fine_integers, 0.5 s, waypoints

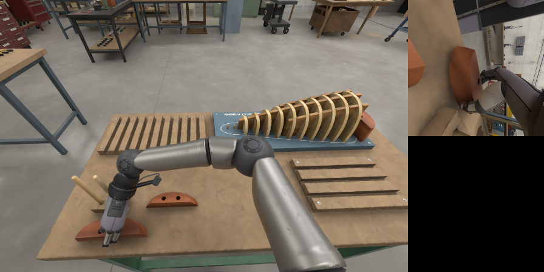R 274 243 28, -4 50 -87, -100 -4 3, 46, tips 12 8 105, 20 67 105, 5 67 105, -8 34 49. Base. Camera 132 -3 533, 69 -2 -72, -3 -100 0
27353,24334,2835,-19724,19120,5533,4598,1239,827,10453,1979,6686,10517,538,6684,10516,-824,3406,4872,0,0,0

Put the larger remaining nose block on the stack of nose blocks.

27336,24307,12348,-19728,19126,5540,3158,1335,2739,10239,1898,5787,10411,516,5680,10305,-822,3484,4739,-2,40,1
